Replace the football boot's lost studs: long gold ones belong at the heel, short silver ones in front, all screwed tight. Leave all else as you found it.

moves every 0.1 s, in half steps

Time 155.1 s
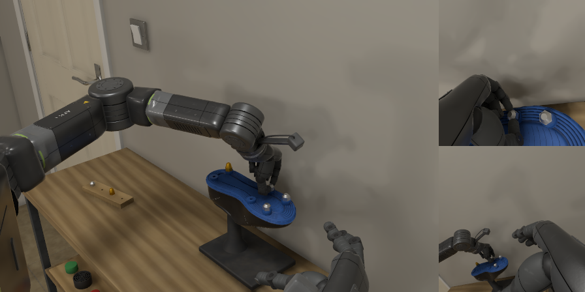C525 R521611387456522587584475549096t515488623i521606624m504606625r487607622l472604602e475655292 L520649495499600500458500409005t517468607i518439608m506456574r490460566l478461559e437598507

L498500501500506500500t500503500i500505500
L497500499499508498500t500500499i500502499
L497500499500512500500t500493497i501505497m500500498r500500498l501500499
L497498499500520500500t501488495i502509494m500500497r500500497l501500497
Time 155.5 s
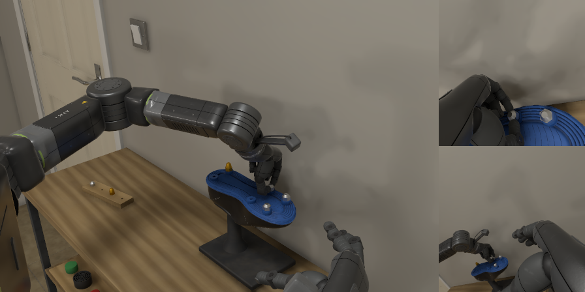C525 R521611387456522587584475549096t515488623i521606624m504606625r487607622l472604602e475655292 L520650495500600500453500412005t518469606i518442608m506456574r490460566l479461559e436599507

L499498498500530500500t501489495i502511494m500500497
L499498498500544500500t501488494i502513493m500500497r500500497
L500498500500552500500t501488494m500500497r500500497l501500498
L500498500499556498500m500500497l501500498e462498518
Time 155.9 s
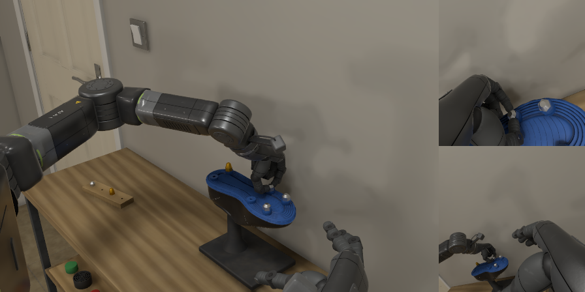C525 R521611387456522587584475549096t515488623i521606624m504606625r487607622l472604602e475655292 L520650495499600500431500428004t518467606i518441608m507456570r490460562l479461556e430600511

Re497498503 L500498500499554498500m500500497r500500497l500500498
L499498498499552498500m500500497l500500498
L499498498500548500500
L499498498500546500500m500500497r500499497l500499498
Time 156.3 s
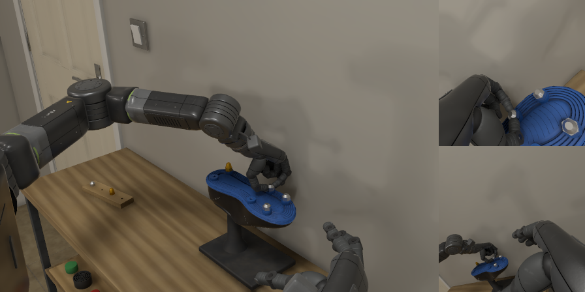C525 R521612387456522587584475549096t515488623i521606624m504606625r487607622l472604602e475655292 L520649495500600500410500457004t519467607i518441608m507456566r490460559l479460553e424601514

L499498498500542500500
L499498498500536500500
L499500496500526500500t498488493m500499498r500499499l500499499
L499500496500514500500
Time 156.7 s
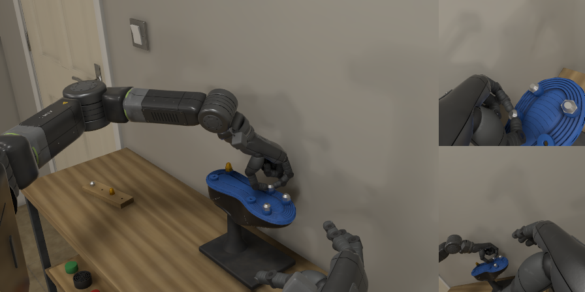C525 R521611387456522587584475549096t515488623i521606624m504606625r487607622l472604602e475655292 L520649496500600500402500480004t522468607i518441609m507456564r490459557l478459552e421602515

L498500494500506500500
Lt496488493r499499499
hold
Lt497491495i502510494
L498498494t499497498i501504498r501500500
Lt500501500i500499500
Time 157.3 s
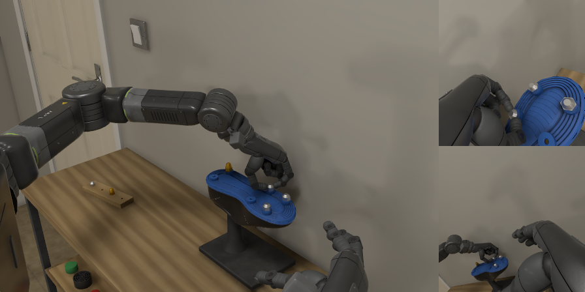C525 R521611387456522587584475549096t515488623i521606624m504606625r487607622l472604602e475655292 L520649496500600500402500483005t522468607i518441609m507455562r490458556l478459551e421602515

L498494494t500502500i500499500
L499492496t500503501i500498500
L499486496t500503501i500498500
L499482498t499506501i499493499m500501502r500501502l500501501
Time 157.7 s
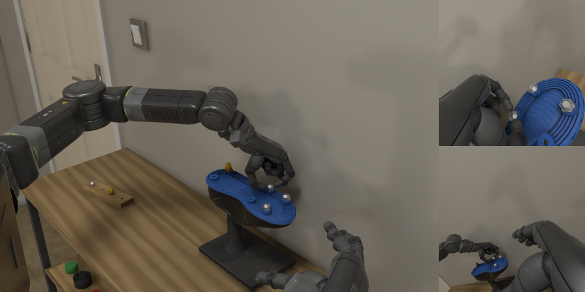C525 R521611387456522587584475549096t515488623i521606624m504606625r487607622l472604602e475655292 L520648495500600500401500483010t522471607i518438609m507455562r491458556l478459551e421601515

L497474499t497505499i499492499m500501506r500503503l501502503e502488499
L494470502i499494499m500501508r499501505l501502505e494484500
Re498498501 L476466515t497500499m500501507l500500504
L455464533501498497500m500500506r500501503l500500503
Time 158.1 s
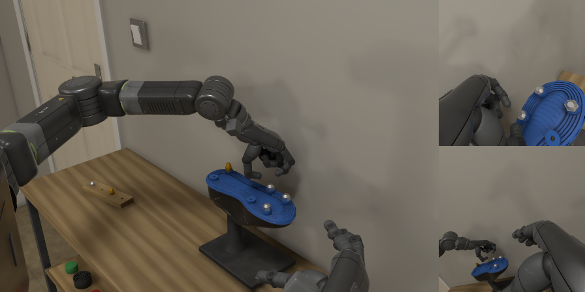C525 R521611387456522587584475549096t515488623i521606624m504606625r487607622l472604602e474654292 L518642497500600500401500483016t518475606i517431608m507457571r490460561l479460556e419599515

L427470552506494492500r500500502
L413466561509488484500r500500502l500500502
L405478566513482478500i500501500r500500502l500500502
L405488566516478473500r500500502
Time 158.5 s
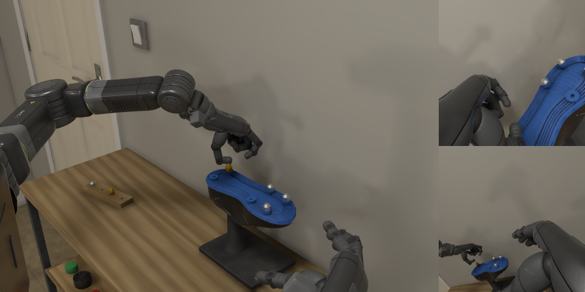C525 R521611387456522587584475549096t515488623i521606624m504606625r487607622l472604602e475655292 L501637510512599508404513474016t518475606i517431608m507456574r490460564l478460558e399601519

L404496564520476472500r500500502
L405500562522474473500m500500501l501500501
L406506563523472475500
Re500502500 L408512563521472476500e389520469
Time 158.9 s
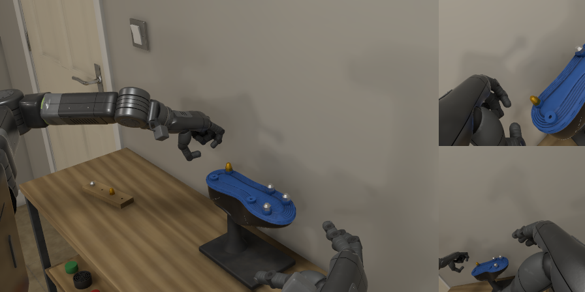C525 R521611387456522587584475549096t515488623i521606624m504606625r487607622l472604602e475655292 L483638524527593526415536461015t518474606i517432608m507456574r490460565l479461559e374605517

L408514563519472481500e399520466
L411516561516474486500e413518465
L413522565510472492500e426512465
L415524564505472496500e432510465
